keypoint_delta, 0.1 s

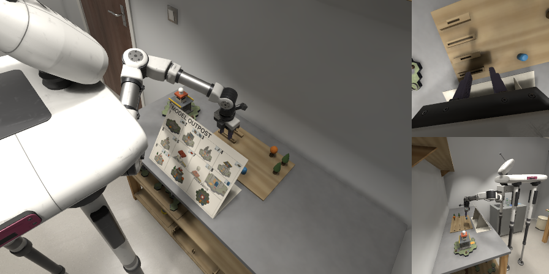R 151 782 740, 11 99 10, 69 0 -73, 40. Base. Camera 931, 6 74 67, 100 -7 0

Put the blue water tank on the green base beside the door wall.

R537517463496502492493501490 B500500500
